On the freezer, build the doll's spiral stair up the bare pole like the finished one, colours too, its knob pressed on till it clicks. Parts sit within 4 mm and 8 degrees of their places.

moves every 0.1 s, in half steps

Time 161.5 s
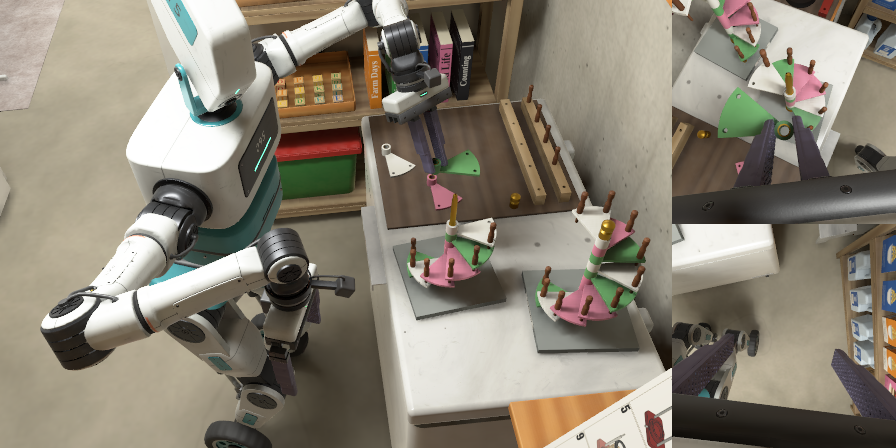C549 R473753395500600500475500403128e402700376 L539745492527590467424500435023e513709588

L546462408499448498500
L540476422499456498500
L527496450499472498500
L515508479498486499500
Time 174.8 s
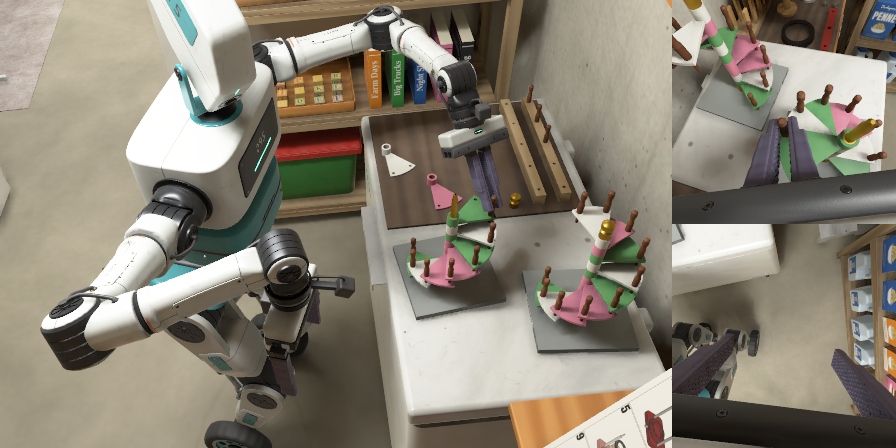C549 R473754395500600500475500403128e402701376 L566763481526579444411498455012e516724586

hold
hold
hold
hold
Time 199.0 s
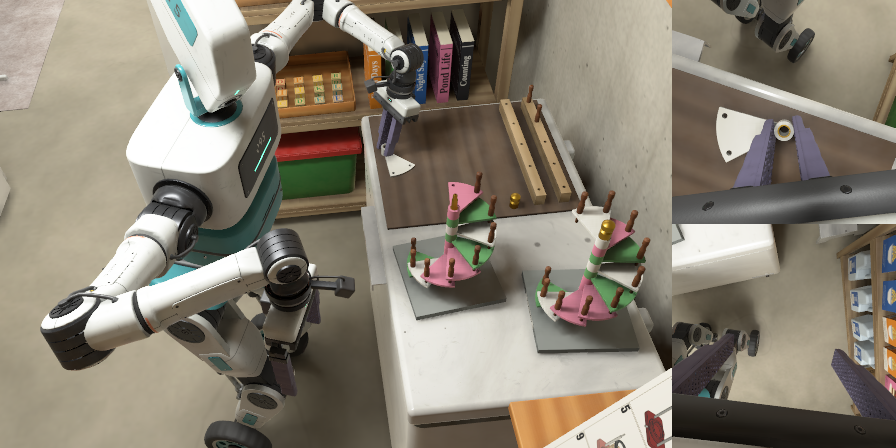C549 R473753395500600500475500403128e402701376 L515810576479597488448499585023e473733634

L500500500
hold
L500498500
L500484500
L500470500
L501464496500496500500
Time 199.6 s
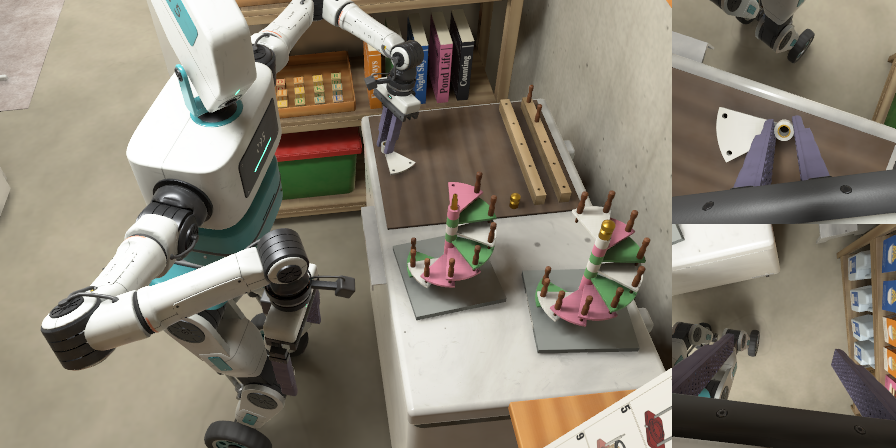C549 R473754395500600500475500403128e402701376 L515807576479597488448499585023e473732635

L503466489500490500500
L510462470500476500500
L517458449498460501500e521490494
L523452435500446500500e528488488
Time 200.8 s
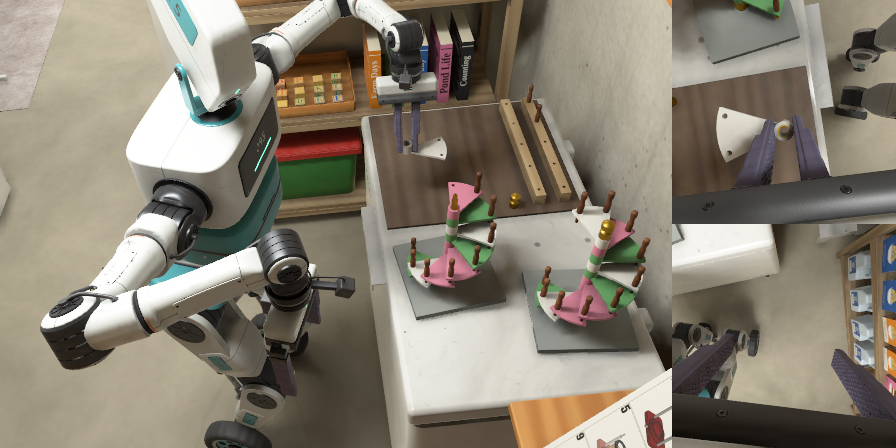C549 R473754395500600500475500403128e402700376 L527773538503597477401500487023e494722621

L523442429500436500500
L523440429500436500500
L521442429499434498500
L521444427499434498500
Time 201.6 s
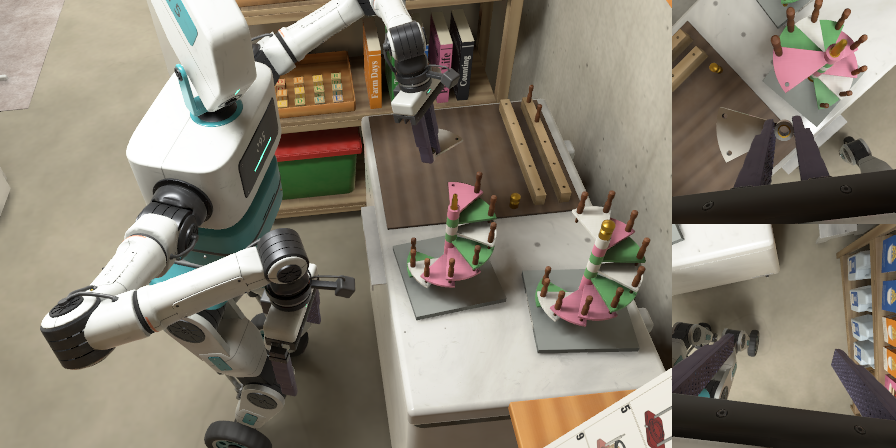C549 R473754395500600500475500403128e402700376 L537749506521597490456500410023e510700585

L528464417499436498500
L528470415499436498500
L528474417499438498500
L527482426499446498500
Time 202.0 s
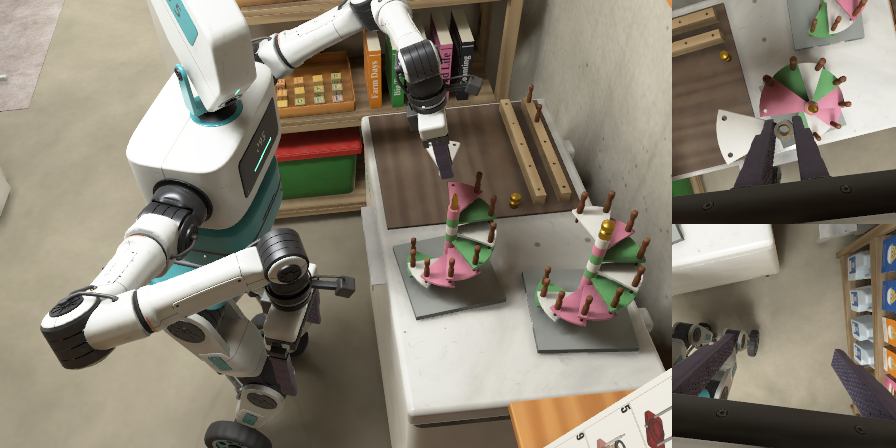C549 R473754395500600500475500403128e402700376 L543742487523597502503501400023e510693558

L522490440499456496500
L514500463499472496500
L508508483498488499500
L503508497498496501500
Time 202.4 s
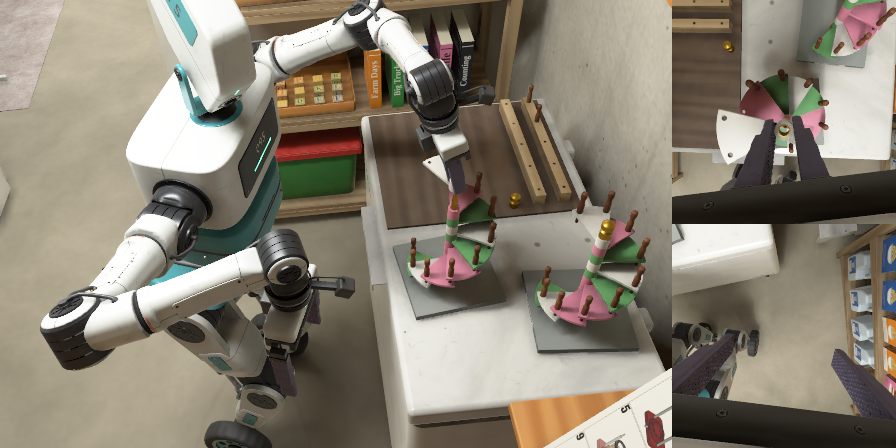C549 R473754395500600500475500403128e402700376 L546742478524597506525500403023e507693544

hold
hold
hold
L500500500500502500500
L500502500500504500500
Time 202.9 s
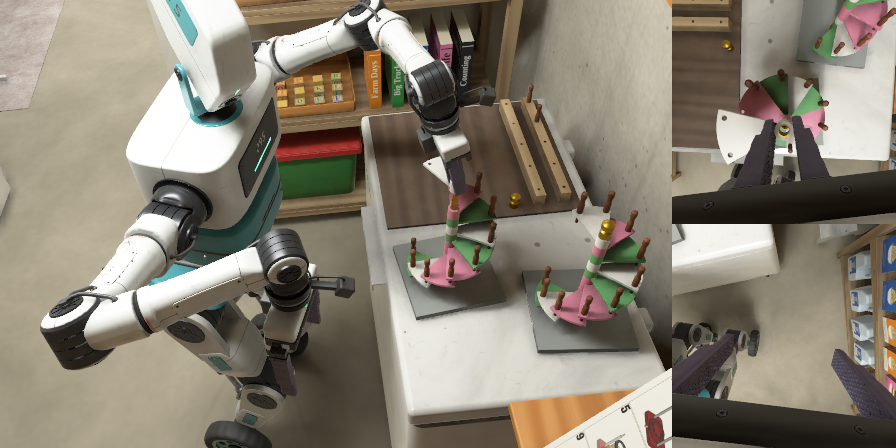C549 R473754395500600500475500403128e402700376 L546742478523597506525500403023e508693544

L499504498500506500500
L501504498500508500500
L501508498500506500500
L500516500500504500500
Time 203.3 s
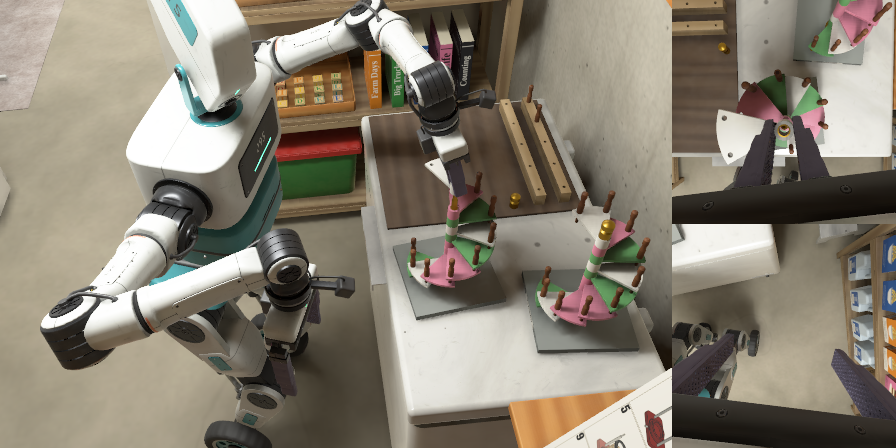C549 R473754395500600500475500403128e402700376 L546743478524597505521500402023e508694544

L500526500
L500530500500502500500
L500534500
L500534500
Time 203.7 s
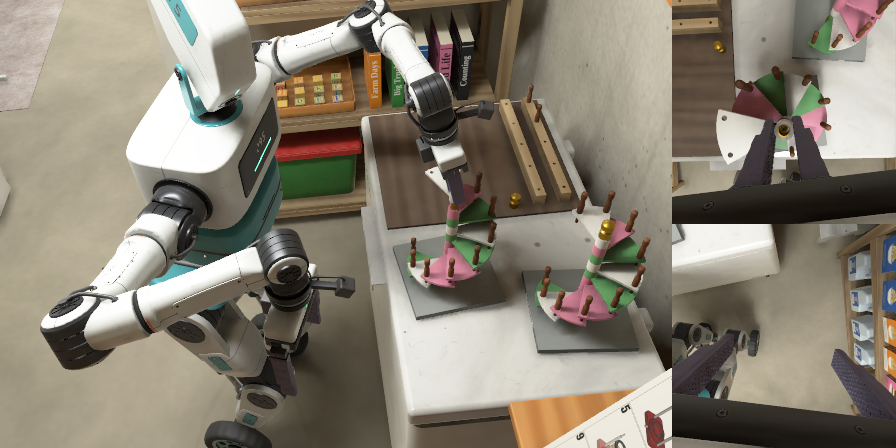C549 R473753395500600500475500403128e402700376 L546750478524597505519500402023e510696546

L500528500
L500518500
L500510500
hold
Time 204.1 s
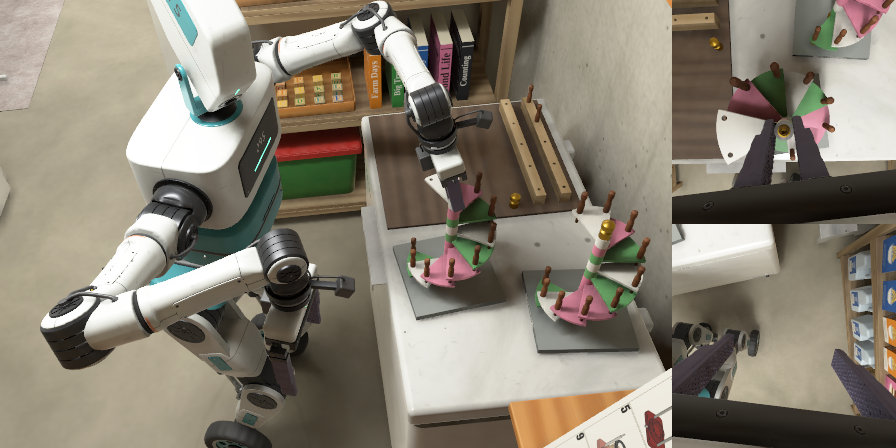C549 R473754395500600500475500403128e402700376 L546754478524597505519500402023e511698547

hold
hold
L499500498500500500513
hold
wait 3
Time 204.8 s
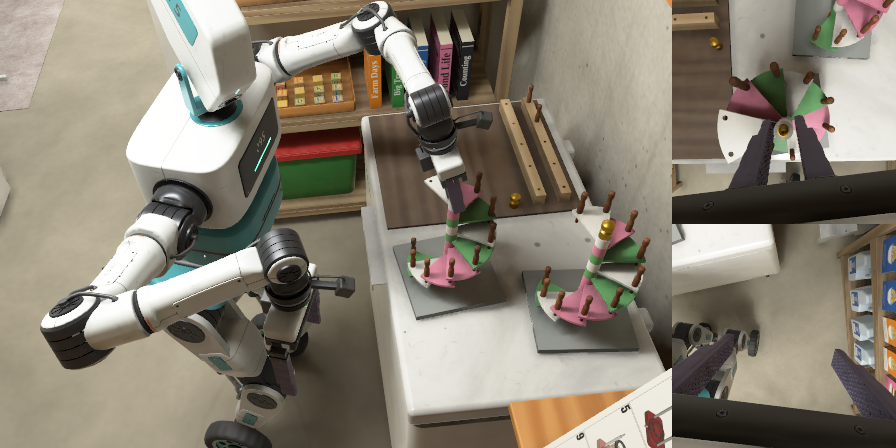C549 R473754395500600500475500403128e402700376 L546754478524597505519500402036e511698547

hold
L498492501
L496476501
L493456498
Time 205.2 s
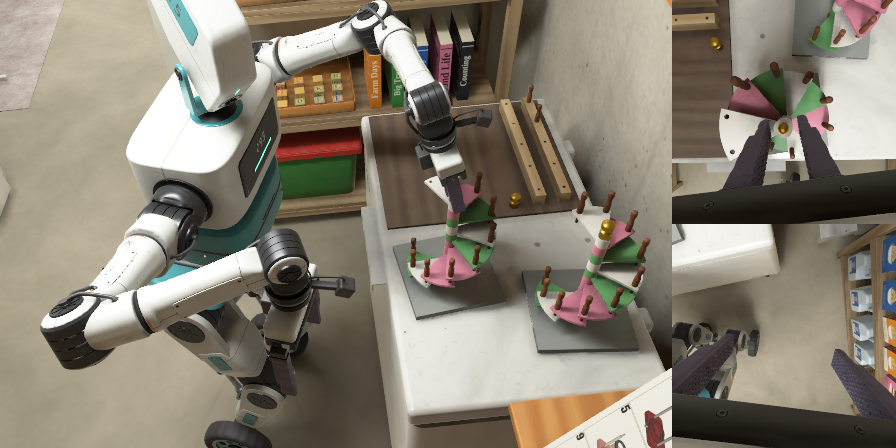C549 R473754395500600500475500403128e402700376 L546752478524597505519500402036e510697547

L489440497
L491444505
L498464515
L511484538501502496500
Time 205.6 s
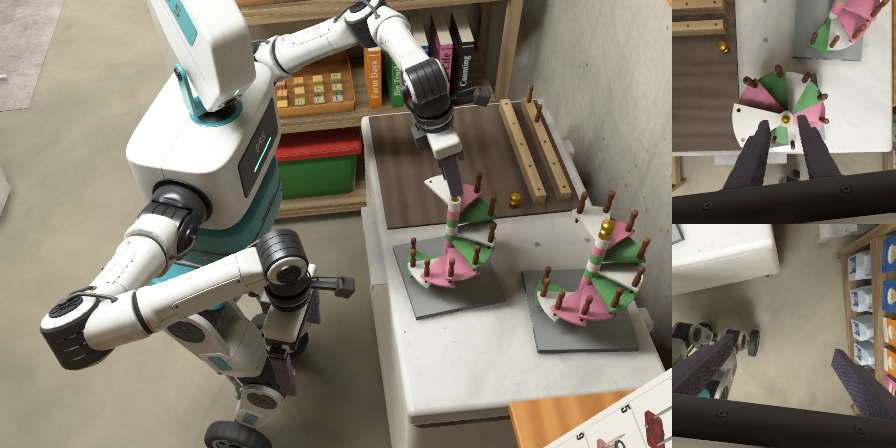C549 R473754395500600500475500403128e402700376 L544741479524597505519500402036e508692546

L524496568502504491500
L534502588502504491500
L536508598502504491500
L539516599502506491500
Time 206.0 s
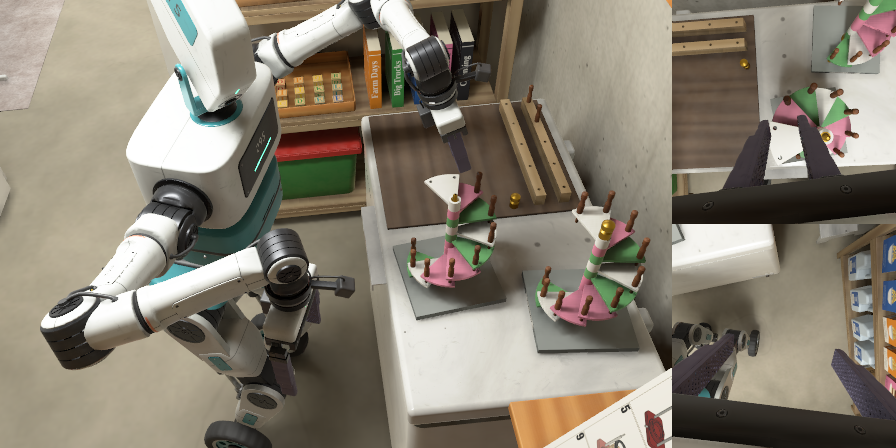C549 R473754395500600500475500403128e402700376 L551741496531595505516500401036e510692564

L540520597502506491500e497512592
L540524597502504493500
L542524596502504491500
L544528596502504491500
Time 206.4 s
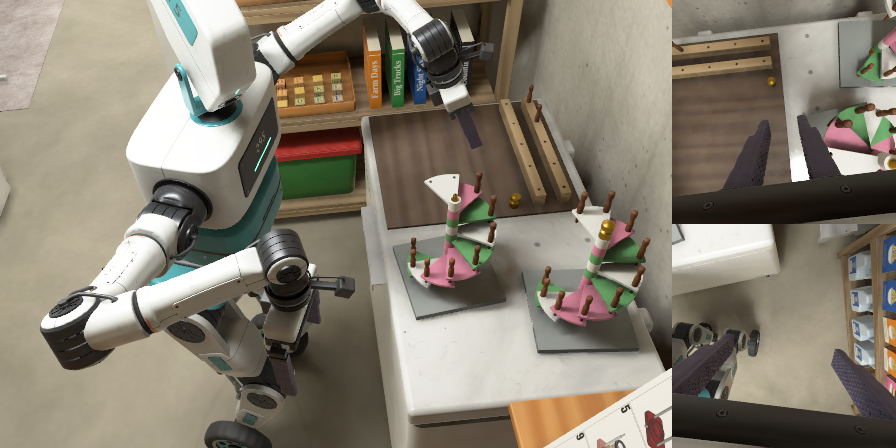C549 R473754395500600500475500403128e402700376 L560746518537593504512499401036e509697584

L544530594502504493500
L543532592502504493500
L545534591502504491500
L545536591502504491500e475532564
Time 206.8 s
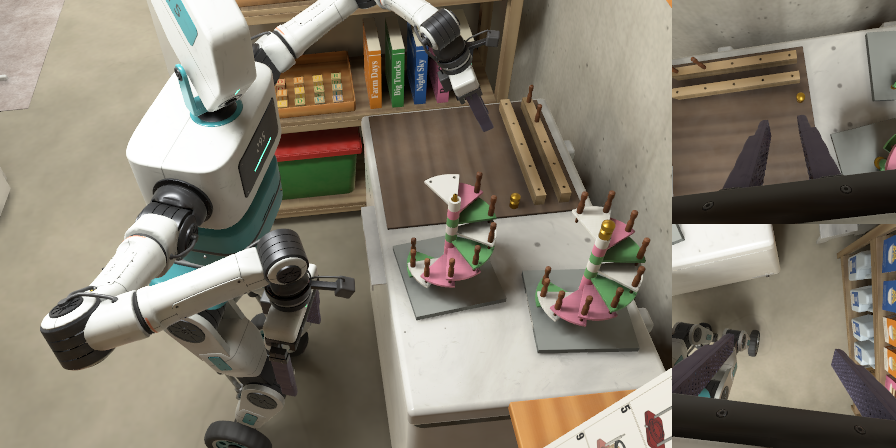C549 R473754395500600500475500403128e402700376 L570753538543590503509500400036e505704601

L544536589502502493500e472526556
L546536589502502493500
L546538589500504492500
L546540589500504492500
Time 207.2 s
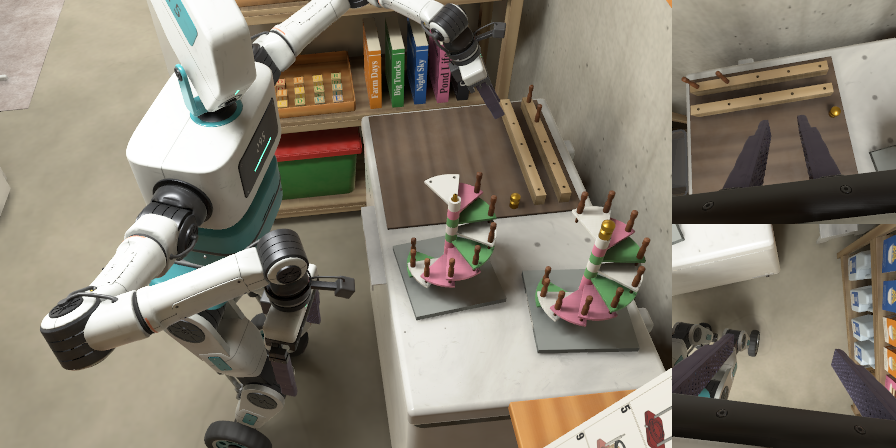C549 R473754395500600500475500403128e402700376 L580762558548588503506500400036e499711613

L546540587502504493500
L545540585502504493500
L548540586500502492500
L548540588500502492500
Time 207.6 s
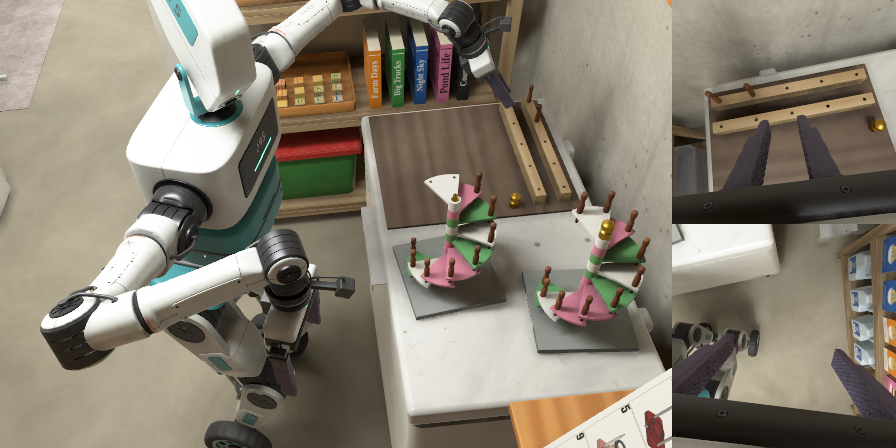C549 R473754395500600500475500403128e402700376 L590771577552585502503500400036e494719620

L546540587500504492500e486516517
L546538587500504492500
L548536588500504492500
L546536587502504491500
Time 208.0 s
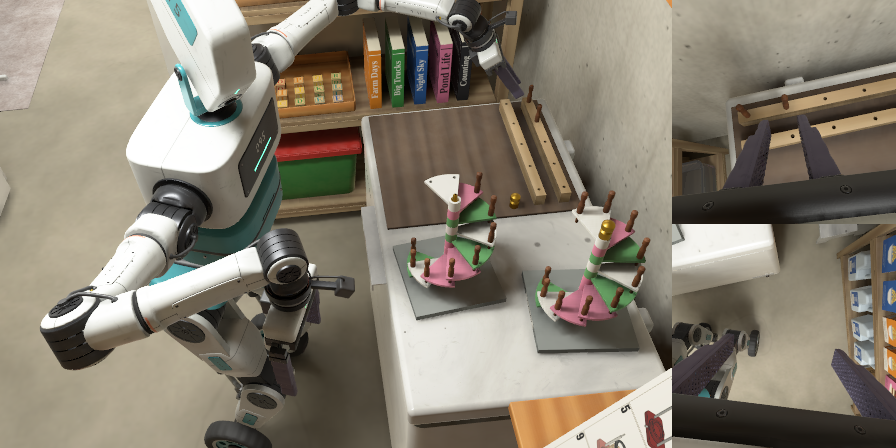C549 R473753395500600500475500403128e402700376 L601779596557582500500500400036e492723622

L545532585502502491500
L538526572500502492500
L527516550500502494500
L515508529501502496500
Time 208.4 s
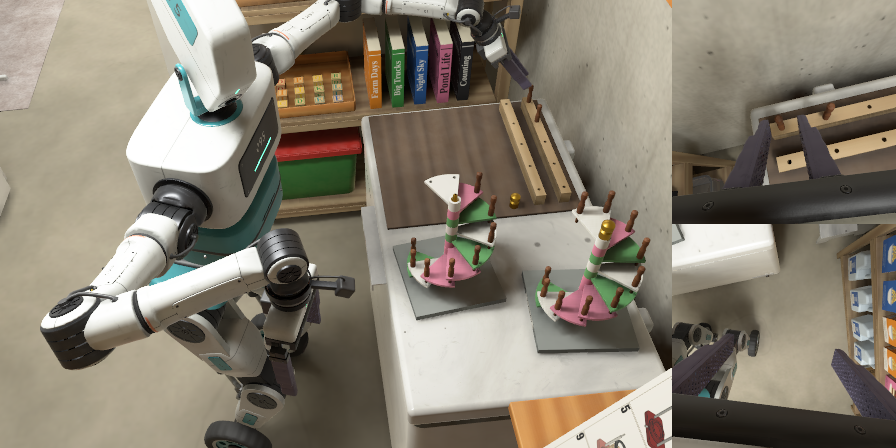C549 R473754395500600500475500403128e402700376 L609785611561579499498500400036e493726622

hold
L501500502
hold
hold
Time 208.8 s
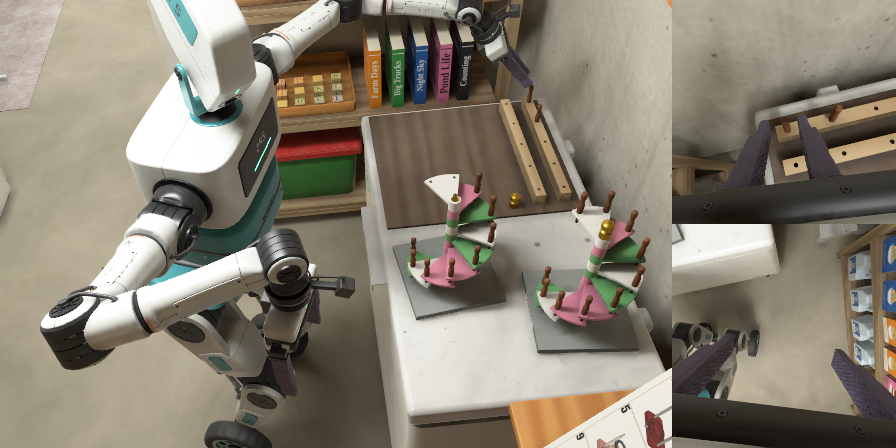C549 R473754395500600500475500403128e402700376 L610785613562579499498500400036e493727622

L510512499500500500496
L518526499500500500490
L522542498
L518548499500500500492
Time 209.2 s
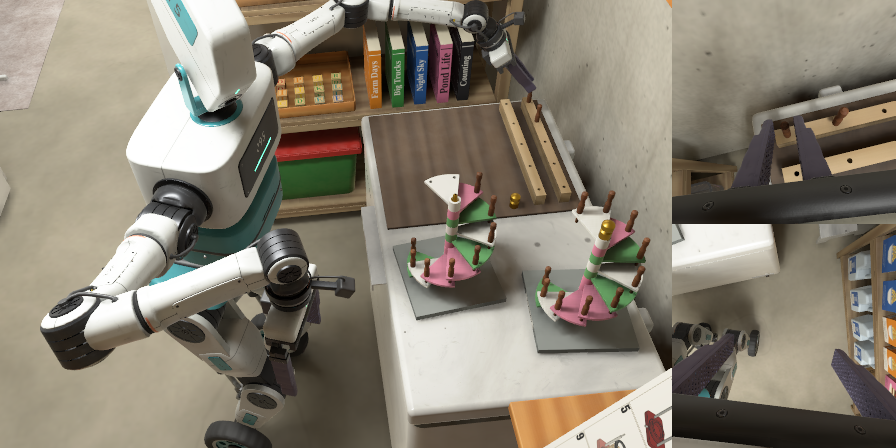C549 R473754395500600500475500403128e402700376 L613792613561579498497500400024e497729619

L510546499
L504536501
L501520502
hold
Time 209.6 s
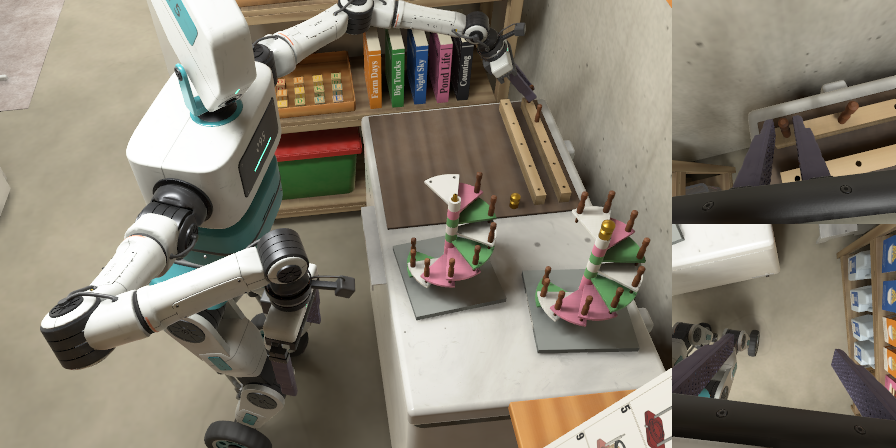C549 R473754395500600500475500403128e402700376 L614798613562579498497500400024e499732617

L499500498
L500500500500500500482
hold
hold
hold
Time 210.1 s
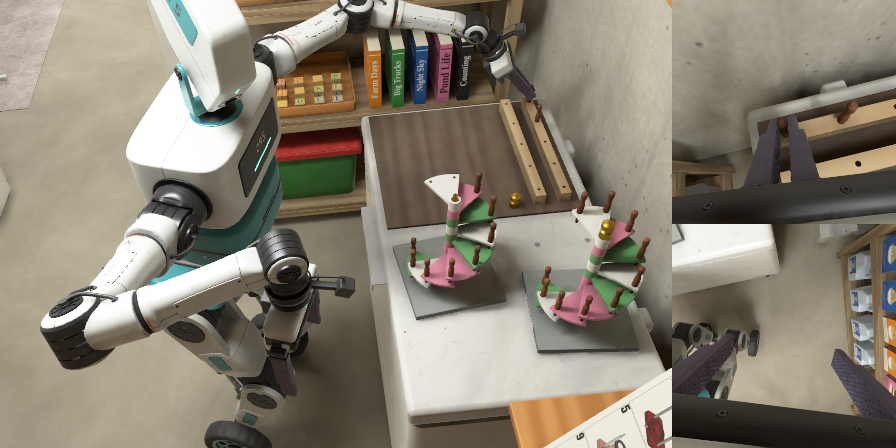C549 R473754395500600500475500403128e402700376 L614798613562579498497500400011e499732617

hold
hold
L500498500
L500484500
L500466500
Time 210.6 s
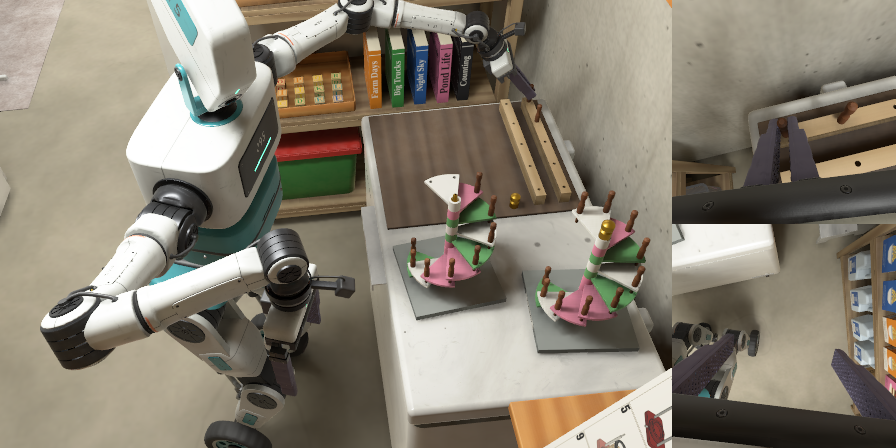C549 R473754395500600500475500403128e402700376 L614797613562579498497500400011e499731617

L499452498
L499444496
L492452488
L484466473500504500500e489480512
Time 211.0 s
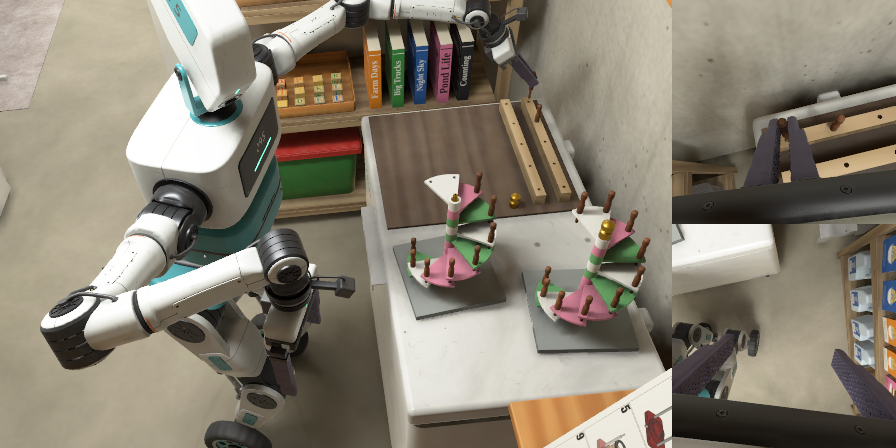C549 R473754395500600500475500403128e402700376 L614786611562579498497500400011e497728618

L472468448500508500500e480480518
L459462424500512500500e475482522
L452460412501514502500
L449460411499516502500
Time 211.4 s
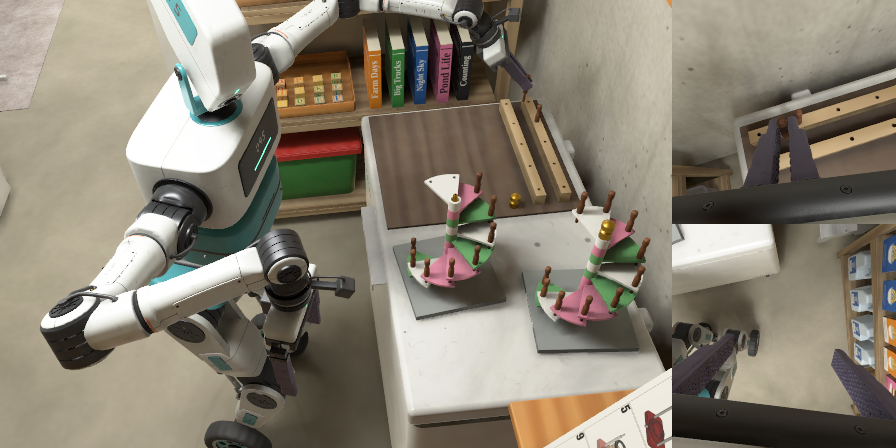C549 R473754395500600500475500403128e402700376 L605779597562579494490501401011e492724623

L451458410498518501500
L449460409498520501500
L449458409501520502500
L449458409501522502500
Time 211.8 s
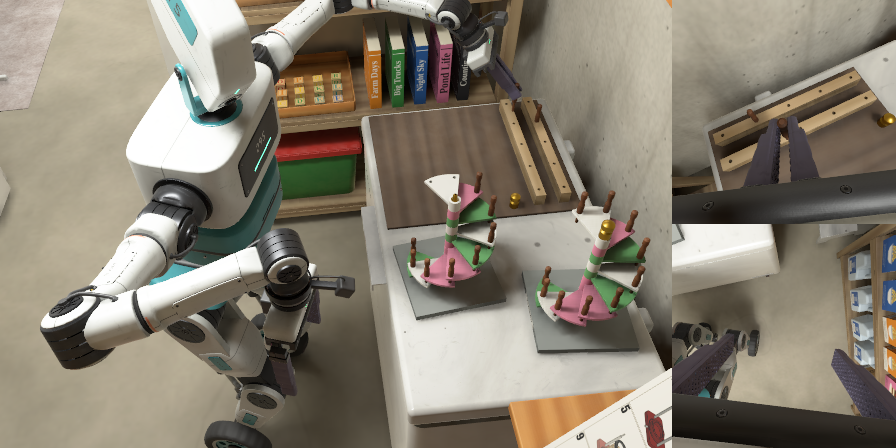C549 R473753395500600500475500403128e402700376 L594769577560579486476501403011e489722625

L448458407498522501500e498482499
L449456409498522501500
L449456409501524502500
L449458409501524502500
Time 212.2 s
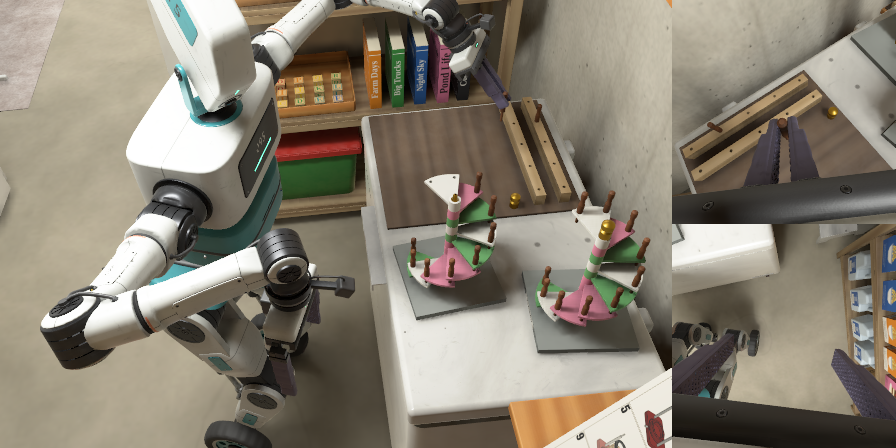C549 R473753395500600500475500403128e402700376 L583760557557579476460501408011e490718623

L447460409498524501500
L447458409498524501500
L449460409498524501500e518470476
L448462407498522501500e519468474
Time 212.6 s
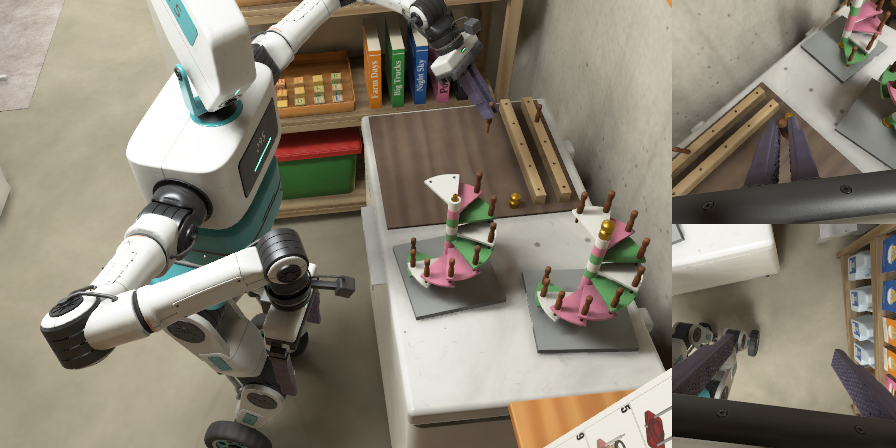C549 R473753395500600500475500403128e402700376 L571751537551579466444500417011e493714619

L446462407498522501500
L446462407500522500500
L449462409498522501500
L448466407498520501500
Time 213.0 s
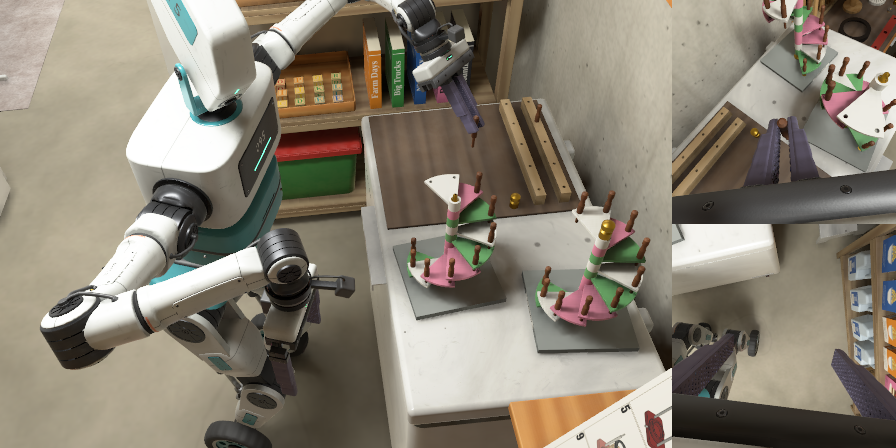C549 R473754395500600500475500403128e402700376 L559742517545579457432500427011e498707612

L449468411498520499500e521468457
L453474418498518499500
L466486441498514501500
L481502464498508501500
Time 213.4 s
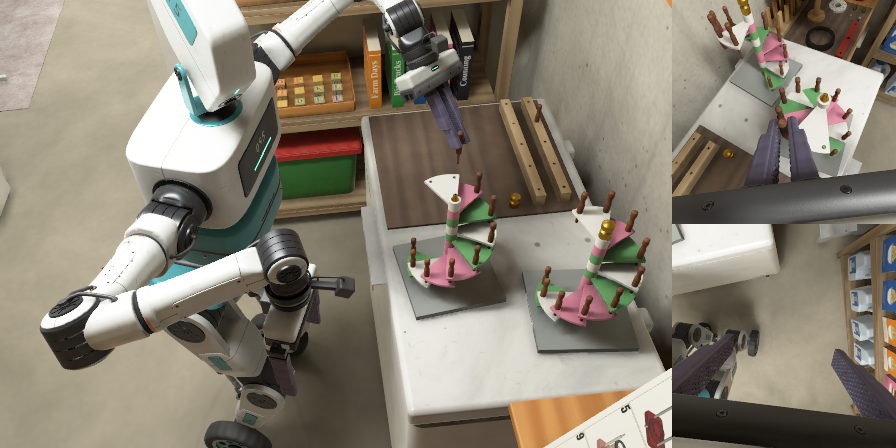C549 R473754395500600500475500403128e402700376 L549737500539578452423499436011e503702603

L491518484
L497526497
L500518500
hold
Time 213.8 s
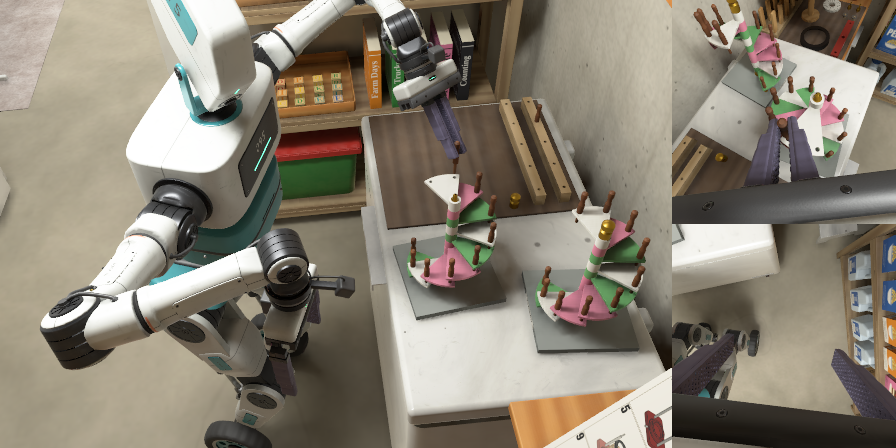C549 R473754395500600500475500403128e402700376 L548741498539578450422499437011e504703603

L501502502
hold
L500502500500500500506
L502504499
